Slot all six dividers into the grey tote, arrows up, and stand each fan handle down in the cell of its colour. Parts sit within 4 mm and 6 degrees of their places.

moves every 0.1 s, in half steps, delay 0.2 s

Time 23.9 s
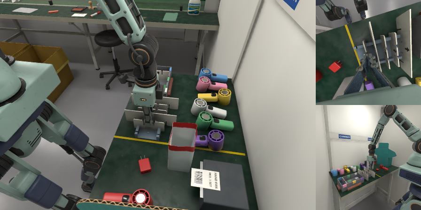C545 R492630353500600500519500598002e446483361

R498434502
R500430510
R501436518
R506456542
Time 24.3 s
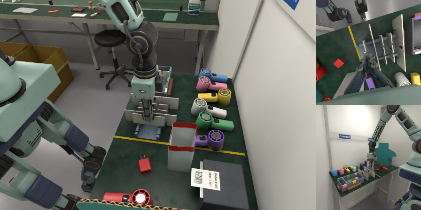C545 R492618353500600500519500598002e437477362

R507478566498500500500
R508494588498498498500
R509500601500500496500
R509500603500500496500
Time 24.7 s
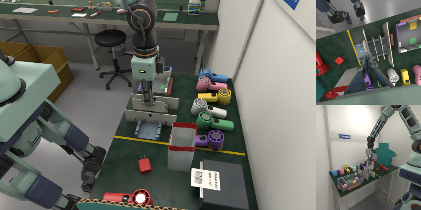C545 R493610364500600499518501598002e433475367

R511500603
R511500603500500496500
R509502603
R509500605502500496500
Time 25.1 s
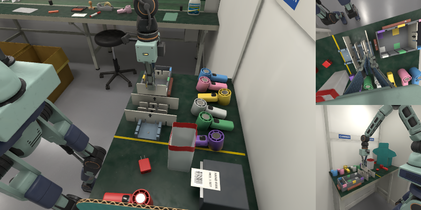C545 R496610386503600498518501598002e432478378

R509500603500500496500
R511500603500500496500e493528554
R509502599e496530552
R508512576502500496500
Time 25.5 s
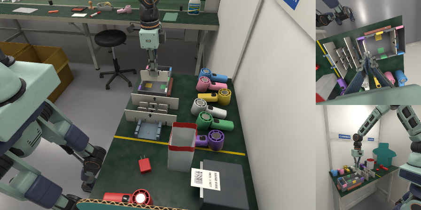C545 R498610409505600498518501598002e431483389

R505522554
R503526528
R501524512
R502516502
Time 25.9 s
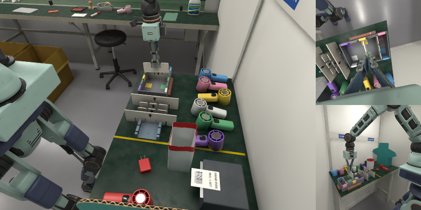C545 R500612423507600498518501598002e431488395

hold
hold
hold
R500504500
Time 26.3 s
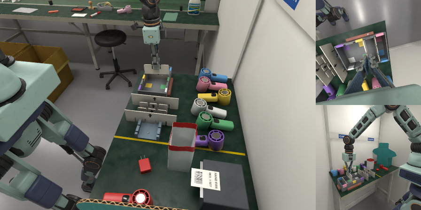C545 R500616424507600499518500598002e432490396

R500508500
R498512500
R494516502
R496518502
